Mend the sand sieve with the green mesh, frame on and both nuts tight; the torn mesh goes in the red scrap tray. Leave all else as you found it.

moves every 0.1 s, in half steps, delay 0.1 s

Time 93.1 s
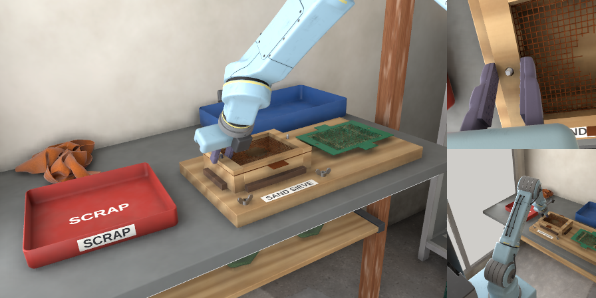C524 R497587442475586544587500549024e561489385

hold
hold
hold
hold
R500484498
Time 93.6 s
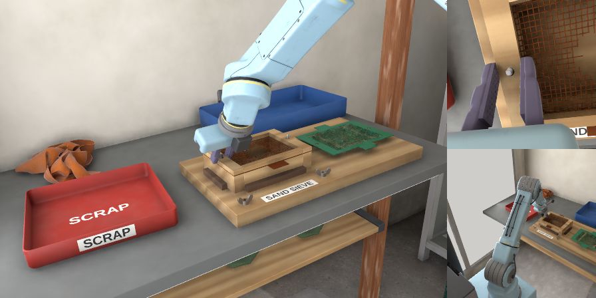C524 R497587442475586544587500549023e561489385

R502466500
R509456504
R518456509
R541468523
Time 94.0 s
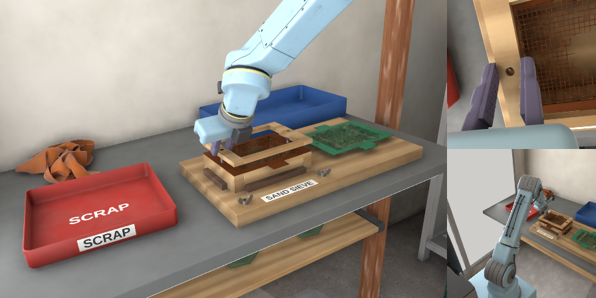C524 R498581443475586544587500549023e564486385

R564482537
R580492546
R582496548
R586500549500502498500
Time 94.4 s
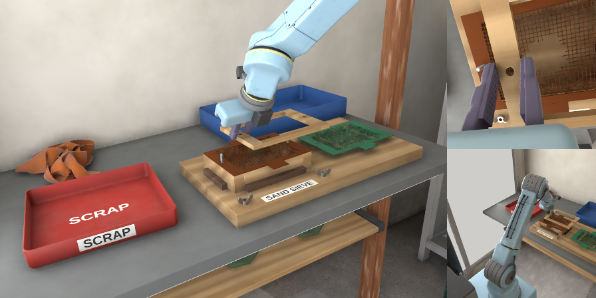C524 R510576449475586544587500549023e574482387

R587502551
R587502551
R584506550
R577518545
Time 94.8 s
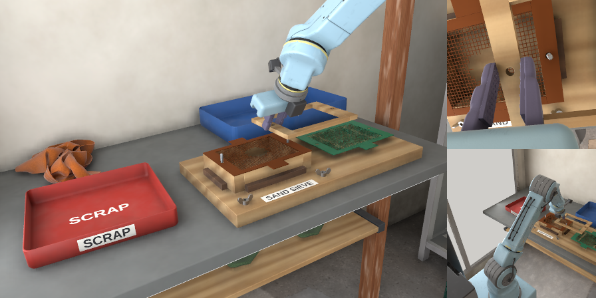C524 R529576460476587544588500548023e587481393

R568530538500502500500
R552532529
R531524517
R514512508
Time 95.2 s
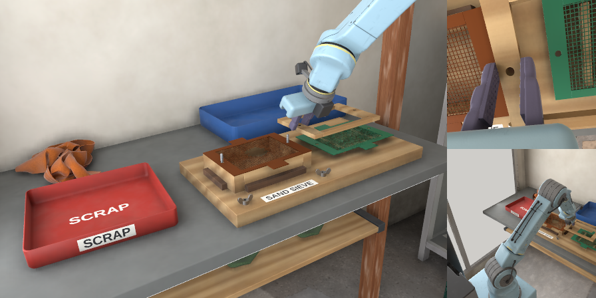C524 R544582468476587544588500547023e595483399

R505506503500500500500
R500500500
hold
R502500500
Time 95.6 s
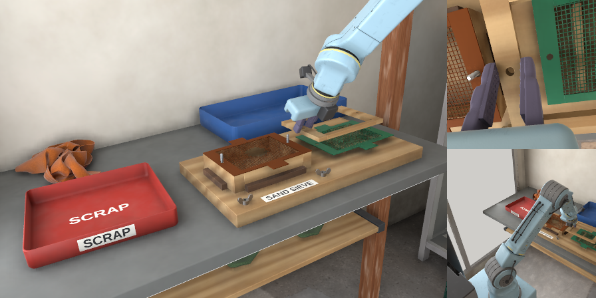C524 R546583469476586544588500547023e596484400

R513510506
R527520513
R536528520
R538530519
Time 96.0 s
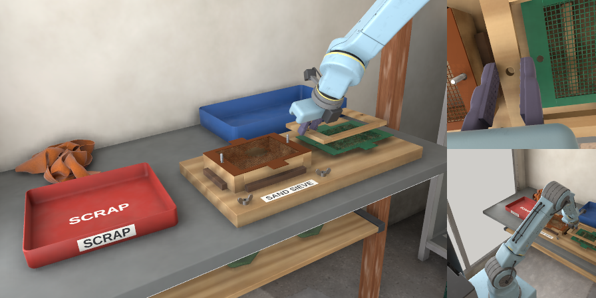C524 R550586471476586544588500547023e597485401

R529528515
R520524509
R509520503
R502518500
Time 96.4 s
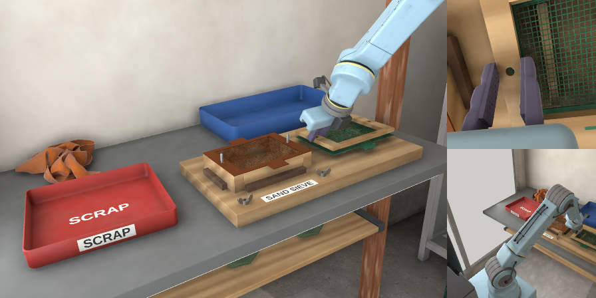C524 R556592474476586544588500547023e600489404

R498512500
R500504502500500500511
hold
hold
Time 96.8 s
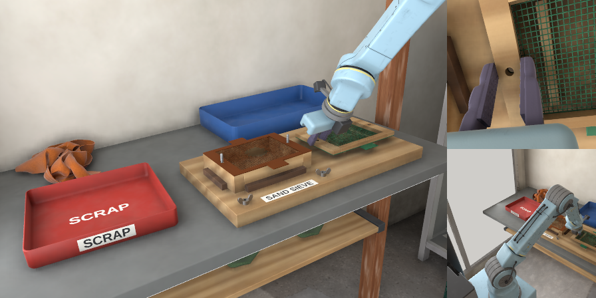C524 R556594474476587544588500547029e598490405

hold
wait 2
R502498502
R504490501
R504470501
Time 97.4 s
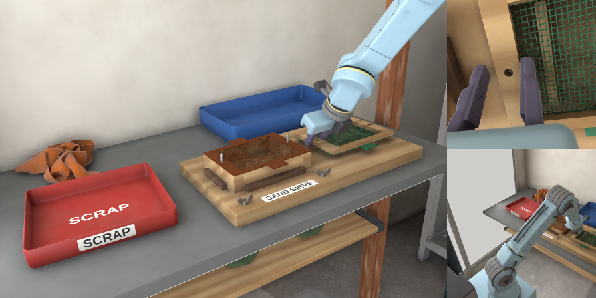C524 R556594474476586544588500547034e599490405

R502448500
R497434492
R490434479500500500520
R477448453
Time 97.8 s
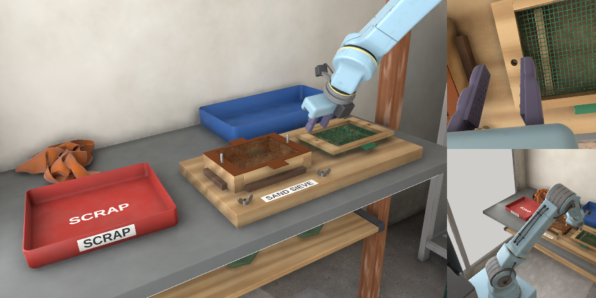C524 R556582473476586544588500547034e605486402

R467470429
R458484412502500502500
R459494410
R459500418
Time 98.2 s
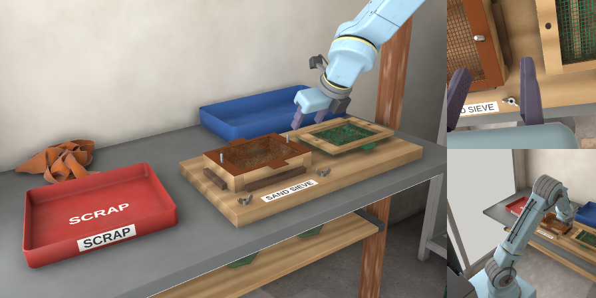C524 R548576457475586545588500547054e599476391

R460502428
R456504435502500500500
R447508445
R441512454
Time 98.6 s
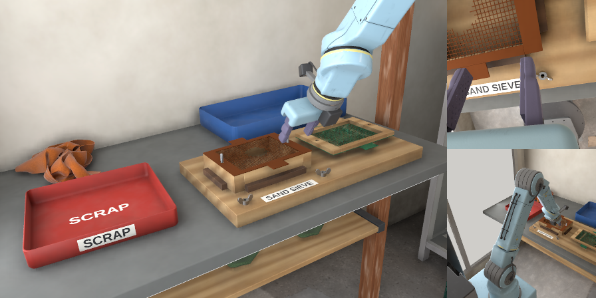C524 R540576444475585546588500547054e584471377

R452514472
R467512484
R485506495
hold
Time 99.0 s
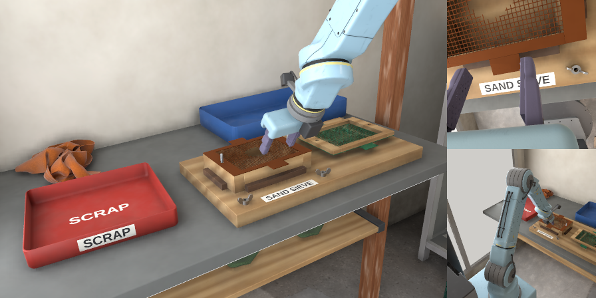C524 R529579436475585546588500548054e573472371

hold
hold
R503524491500498500497
R504548487
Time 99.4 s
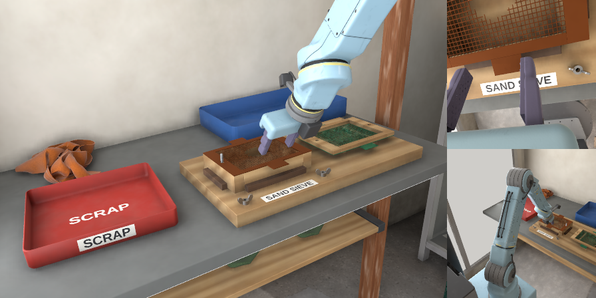C524 R529579437475585546588500548054e572472371

R498552490500498500500e422536472
R498538502
R499522504
R491510497
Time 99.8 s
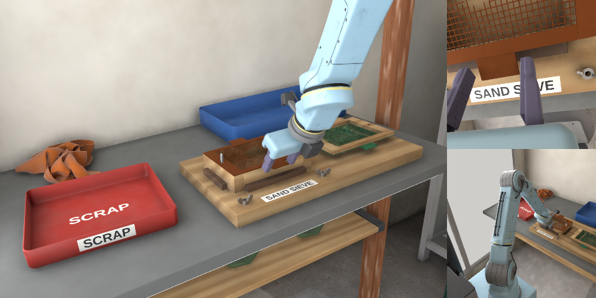C524 R530589435475585545587500548051e558479366

hold
R500500500500500500497
hold
R500500500500500500460
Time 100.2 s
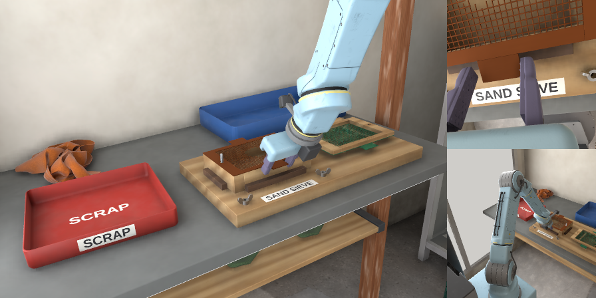C524 R529590435475585546587500549048e557480366

R498500498500500500460
R498500498500500500460
hold
hold
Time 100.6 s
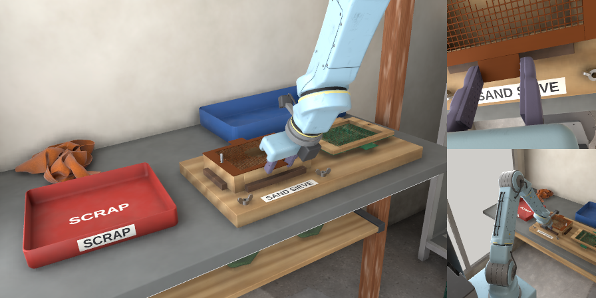C524 R529590435475585546587500549040e556480366

hold
hold
hold
R500482500
R500462500
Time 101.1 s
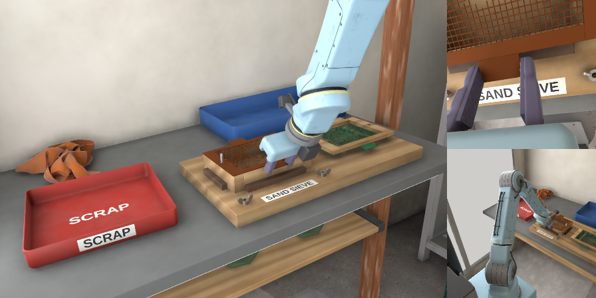C524 R528590435475586545587500548039e556480366

R494448499
R479448494
R448460485500502502500
R418476474
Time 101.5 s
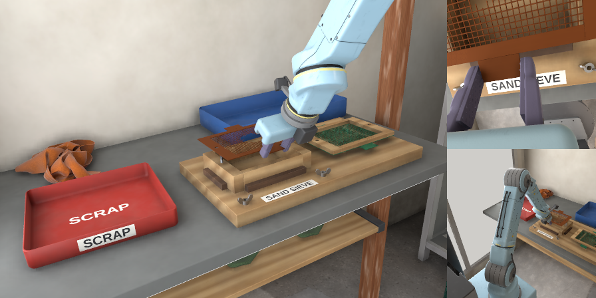C524 R525579434475585546588500548039e569473369

R399490468500502500500
R394496466500504500500
R392500467
R392500467502504502500
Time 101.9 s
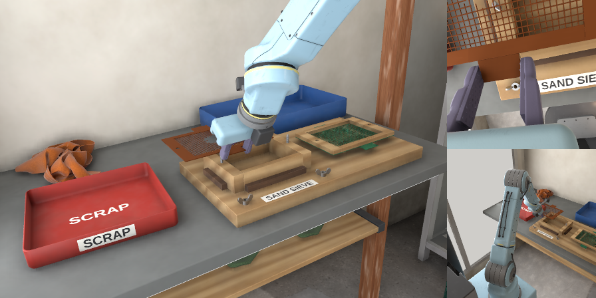C524 R507577428476586546589500546039e565476369

R397498468502504502500
R392498465
R394500466500502502500
R394502466500504502500
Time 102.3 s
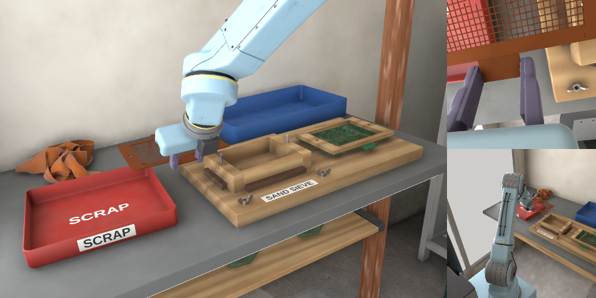C524 R480578420477585547590500544039e553484368

R394512466
R397526468502502500500
R407542470
R418552472
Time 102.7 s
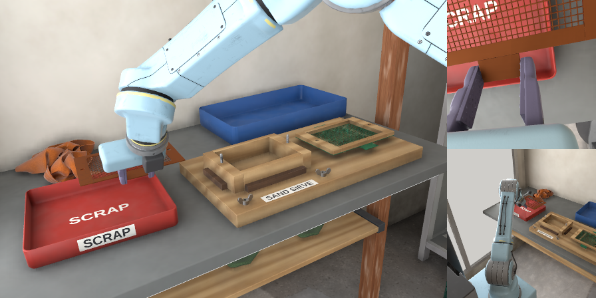C524 R458582414479585547591500541039e539497366

R442546482500500502500
R461534489
R480516493
R494504499
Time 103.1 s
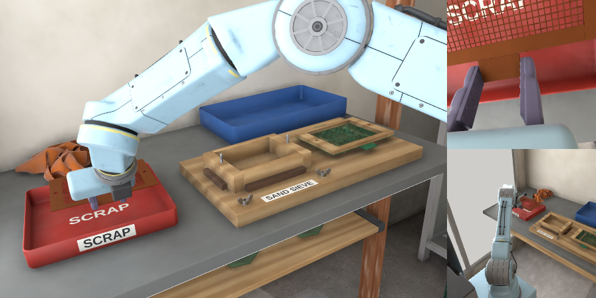C524 R446591410479586547591500541039e529512364

hold
hold
R500520500
R500540498
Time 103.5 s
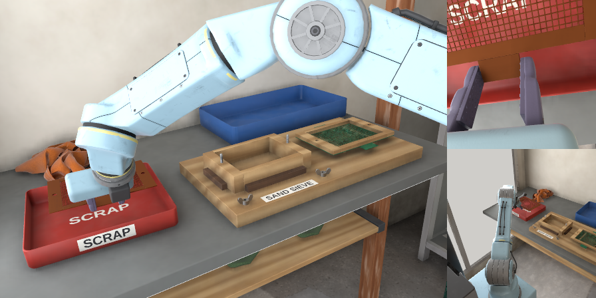C524 R446591410478585547591500541039e528513364

R500550498
R500544498500500500500
R500536500496500499500
R498526500493500497500
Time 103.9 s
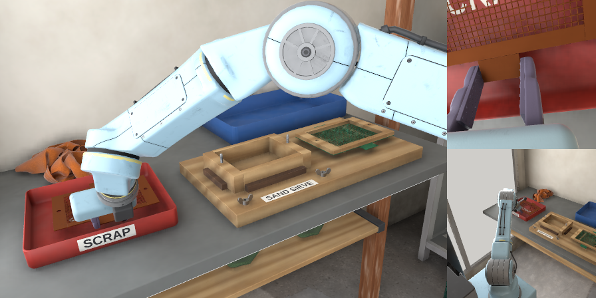C524 R446601409479586547591500541039e526518364

R500514502
R500506500498500498511
hold
hold
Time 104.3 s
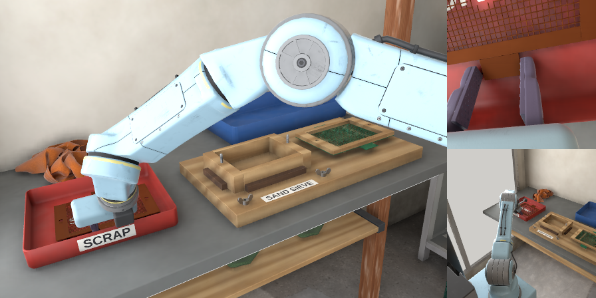C524 R446604410480588544591500541048e525522366

hold
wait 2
R504496501
R507490503
R505468503
